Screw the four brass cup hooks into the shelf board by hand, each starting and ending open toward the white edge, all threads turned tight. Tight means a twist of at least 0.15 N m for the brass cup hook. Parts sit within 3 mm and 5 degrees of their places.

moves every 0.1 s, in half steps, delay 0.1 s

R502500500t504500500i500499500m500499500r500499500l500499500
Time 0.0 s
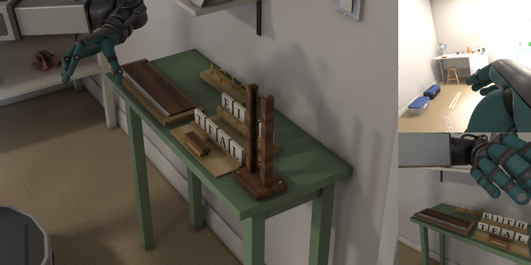C532 R433669579507557418412465468093t515490622i521603619m504605623r487605619l472601598e428654636

Rt506515500i500486504m500487501r499500499l500490505
Rt503519503i500483504m500482502r499488503l496491505
Rt501526503i501487503m499485502r497482504l495489505
Rt500522501i500485502m499482499r497482503l497485505
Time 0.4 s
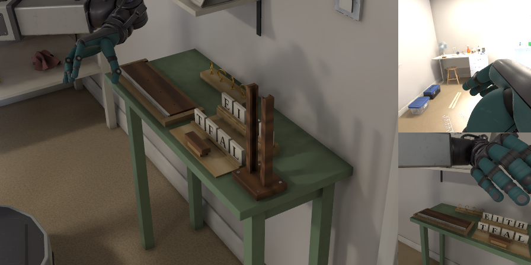C532 R433668579507557418412465468067t519507624i521588623m504590625r486596622l468592603e428654636

Rt500515500i500486501m500482498r498482502l498484504
Ri500487500m501482497r501482500l500484503
Rt500505499i500485499m501483495r502482499l502485501
Rt501505499m501484494r502482498l504486500
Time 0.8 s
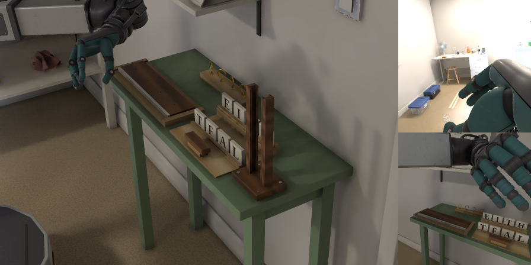C532 R433668579507557418412465468033t519523624i522573623m504569622r485573623l467573608e428654636

Rt501506498m501484493r502483496l505486499
Rm501485492r502483495l505487498
Rm500486491r502484494l505487497
Rm500487490r502484493l505487496
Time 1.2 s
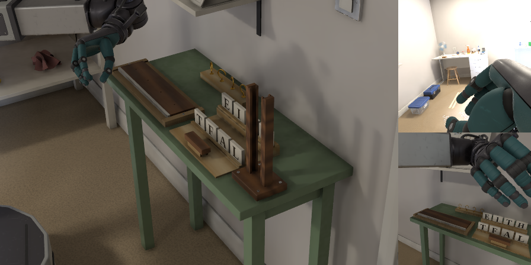C532 R433668579507557418412465468014t520529622i521566623m505550612r488553618l473556606e428654636

Rm501488489r502485492l505488495
Rm502489489r502486491l505488494 B502497500
Rm500490488r502489492l505489493 B507488500
Rm500492488r501493493l504491493 B514477500
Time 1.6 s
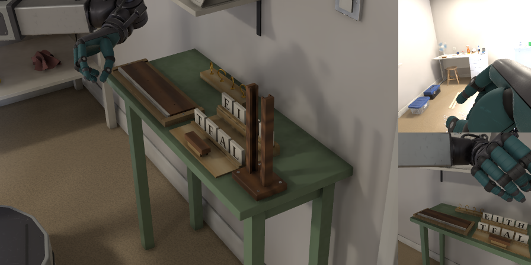C532 R434668577507557418412465468007t520529622i521566623m506535599r490535608l479541599e430654634

Rr501496494l503493494 B521466500
Rr500497495l503495495 B526458500
Rr500497495l503496495 B529452500
Rr500497495l503498496 B532448501
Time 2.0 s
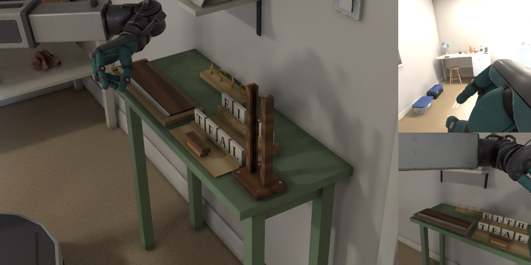C532 R449668562507557418412465468005t520529622i521566623m506531591r491530601l481534593e444654619

Rr500498495l503498496 B532447501
Rr500498495l503499496 B530450500
Rr500499495l503499496 B528455500
Rr501499495l503499496 B524462500
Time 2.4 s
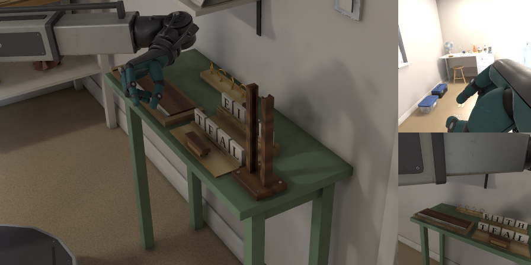C532 R466669544507558419412465468005t520529622i521566623m506531591r491528596l481531588e461654601

Rr500499495l503499495 B517472500
Rr500499494l503499495 B510483500
Rr500499494l502499495
Rr500499494l503499495
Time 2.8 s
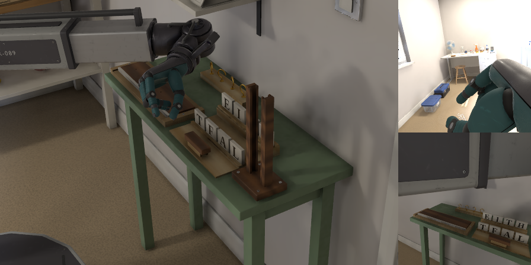C532 R473669537507558419412465468005t520529622i521566623m506531591r492527589l481530583e468654595

Rr500499494l503499495
Rr500500494l503499495
Rr500500495l502500495
Rr500500496l502500495
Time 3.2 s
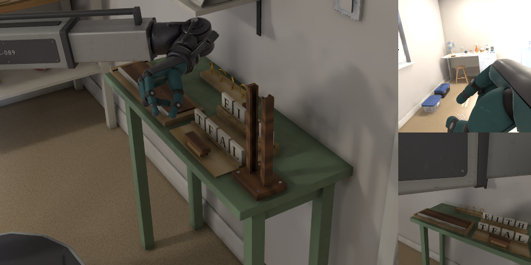C532 R473668537507557418412465468005t520529622i521566623m506531591r492526581l482528576e468654595

Rl502500495
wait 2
R505504511502496504500
R511508523505490507500
R511516541510480513500
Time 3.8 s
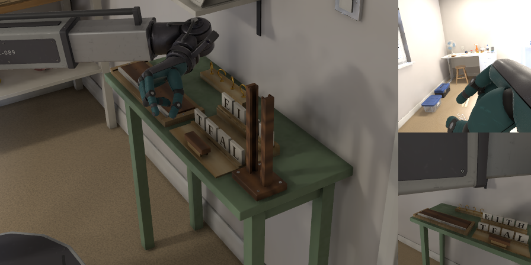C532 R473669539508559419413464465004t520529622i521566623m506531591r492526580l483528572e467654597

R511524559515472520500
R512532581518464528500
R514538599518454534500
R511544609519448538500
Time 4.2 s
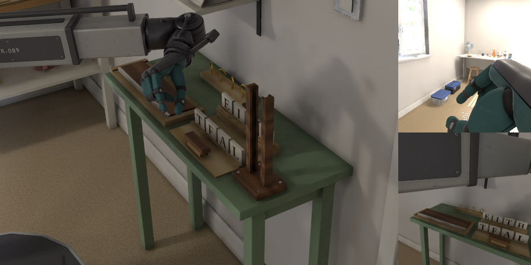C532 R476675554514569429431455443004t520529622i521566623m506531591r492526580l483528572e459657612

R510546614519444538500
R510546616517442538500
R510546616513440537500
R512546617510438535500
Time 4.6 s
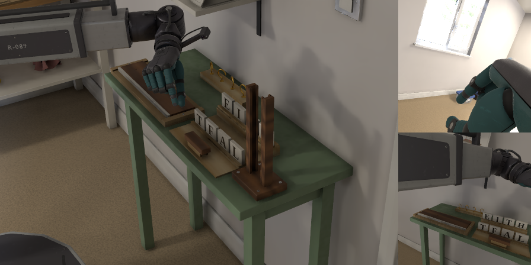C532 R479687582519582447481450415004t520529622i521566623m506531591r492526580l483528572e446661631

R512546617510436535500
R512544617508438531500
R513542619505438528500
R515542619505438526500
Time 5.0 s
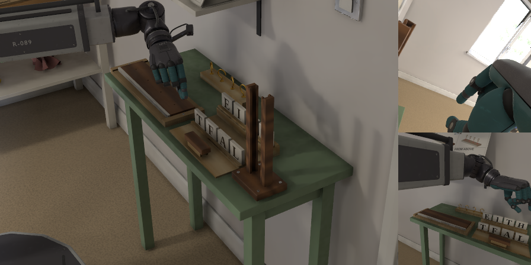C532 R481695605520589458527454415004t520529622i521566623m506531591r492526580l483528572e434664645

R515540619507438523500
R515538621506438517500
R513536623506440513500
R513534621505442511500
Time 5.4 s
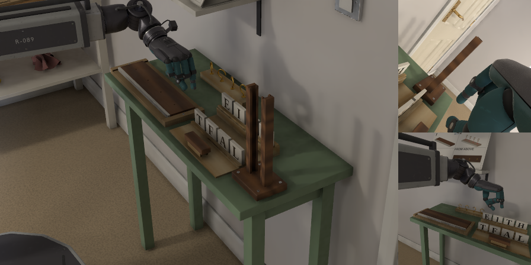C532 R484704632522593470568463436004t520529622i521566623m506531591r492526580l483528572e427667655

R515532621505442509500
R515532621505444507500
R513530623506446503500
R513526623508448501500
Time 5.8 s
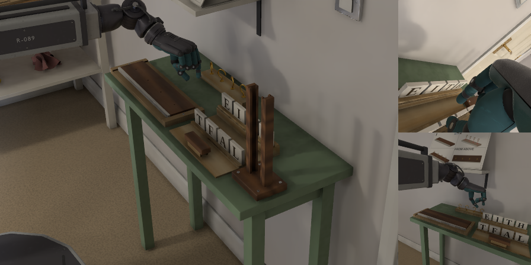C532 R486711659525595481590470469004t520529622i521566623m506531591r492526580l483528572e424671664

R513524623508448499500
R513522623509450495500
R511518624509452493500
R509516620509454491500
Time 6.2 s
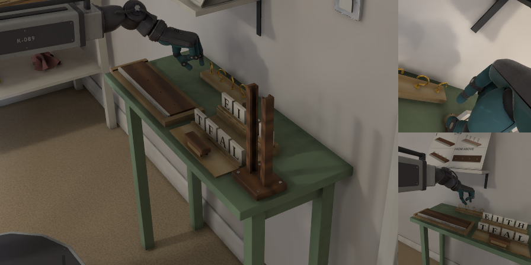C532 R489716687532595496595469503004t520529622i521566623m506531591r492526580l483528572e425675674

R508514612511458491500
R505508592511466491500
R505506574509474491500
R504504550507482493500
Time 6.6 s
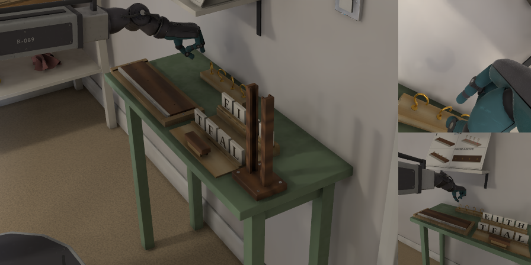C532 R490718710537592510588461527004t520529622i521566623m506531591r492526580l483528572e427680681

R504502532505488495500
R502500514504494498500
hold
hold
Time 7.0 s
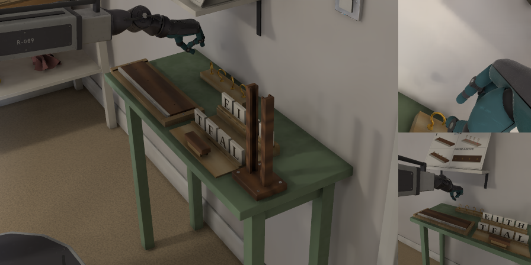C532 R490719716539591515585458533004t520529622i521566623m506531591r492526580l483528572e427681683

hold
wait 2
R506500497
hold
hold
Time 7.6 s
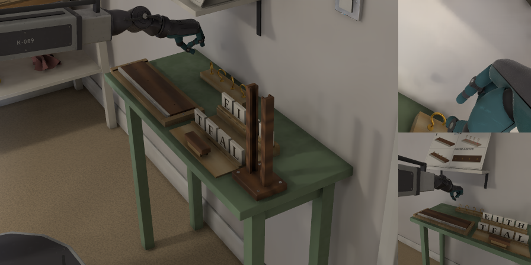C532 R490719716539591515585458533004t520529622i521566623m506531591r492526580l483528572e428681682

hold
R504502498502504500500
R506504499502510502500
R510504501504518503500
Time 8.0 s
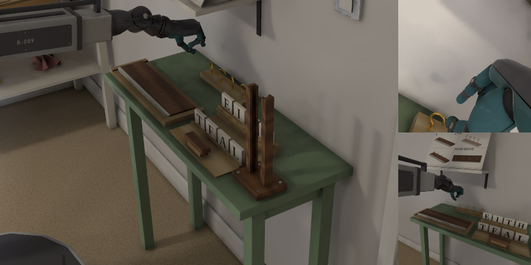C532 R491719716540591515585458530004t520529622i521566623m506531591r492526580l483528572e428682683

R514504500508526503500
R518506500508530501500
R516506500508528501500
R512504501506522499500
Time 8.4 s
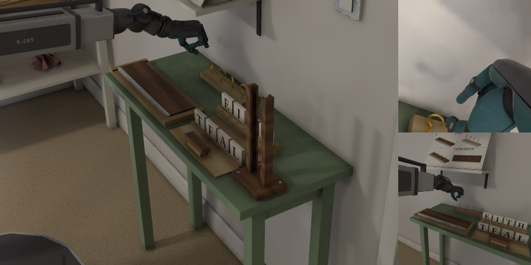C532 R494720716541591512590458512004t520529622i521566623m506531591r492526580l483528572e429683690

R510502499504514500500
R506502499
R502502498502502500500
hold
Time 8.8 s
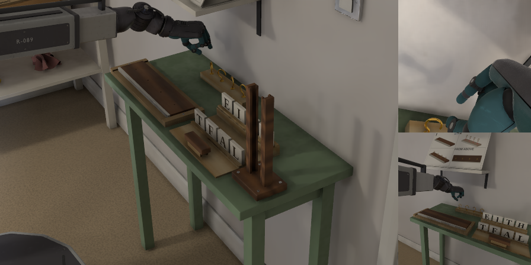C532 R495721716542590512591458502004t520529622i521566623m506531591r492526580l483528572e429684692

hold
R506512501
R510526501
R516542502
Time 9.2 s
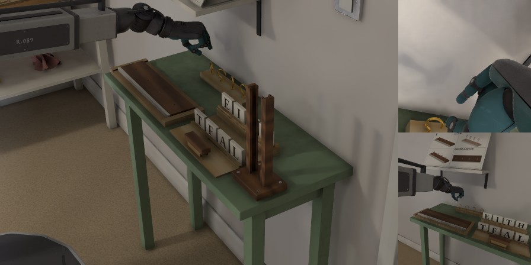C532 R496723716542590512590457502004t520529622i521566623m506531591r492526580l483528572e430686692

R521554504
R521554505
R519544504
R514530500
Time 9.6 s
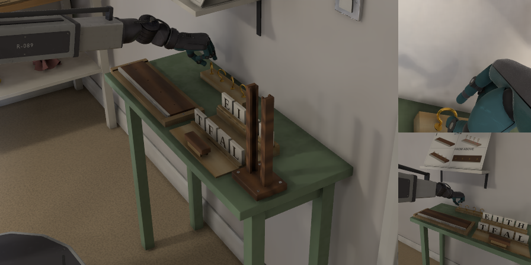C532 R499733718542590512590457502004t520529622i521566623m506531591r492526580l483528572e434695694

R510516499
R504506500
hold
hold
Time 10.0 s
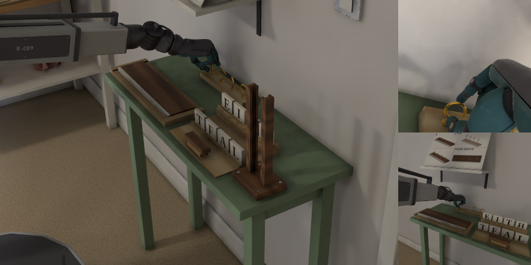C532 R501736718542590512590457502004t520529622i521566623m506531591r492526580l483528572e435697694

hold
Rt500514499i500491499
hold
Ri500490498
Ri499492498
hold
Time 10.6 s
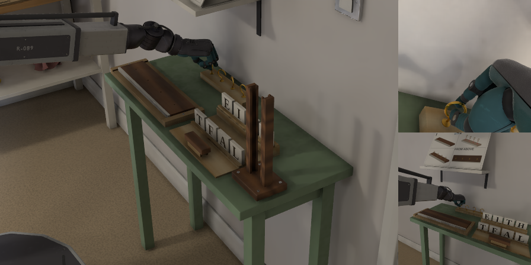C532 R501736718542590512590457502000t520541622i521555621m506531591r492526580l483528572e435697694

Rt500502499
hold
hold
hold
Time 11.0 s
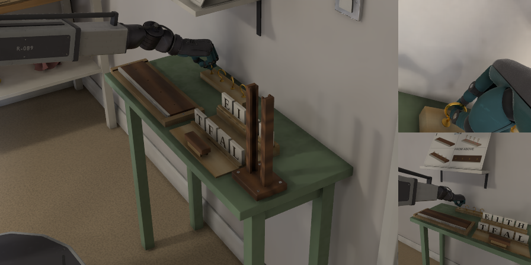C532 R501736718542590512590457502000t520541622i521553621m506531591r492526580l483528572e435697694

hold
R500500500
R500496500
R500490498
R502486498
R502484498
